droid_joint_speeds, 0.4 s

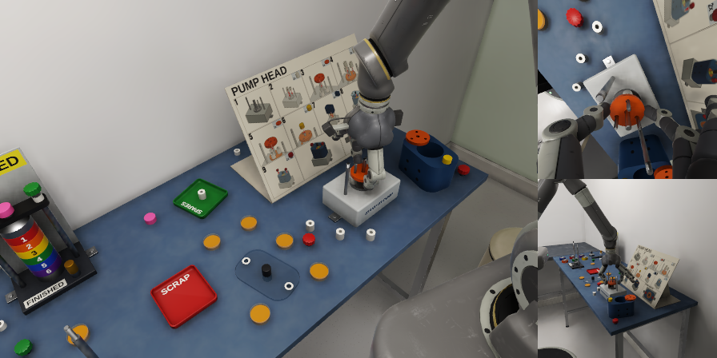R joints 17 32 8 116 -17 35 1, 542 -86 101, 3 -1 -100, 97 -23 3, 52, tips 0 -39 175, 30 122 159, 0 36 178, -30 122 159. Torso joints 858. Base. Camera -13 329 703, 70 -23 -68, -37 -92 -7

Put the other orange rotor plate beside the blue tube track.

[0.00, -0.03, 0.01, 0.00, 0.00, 0.03, -0.01, 0.76, 0.000, 0.016, -0.004, 0.000, -0.023, 0.018, 0.000, -0.023, -0.007, 0.000, -0.023, 0.018, 0.000, 0.000, 0.000, 0.000]
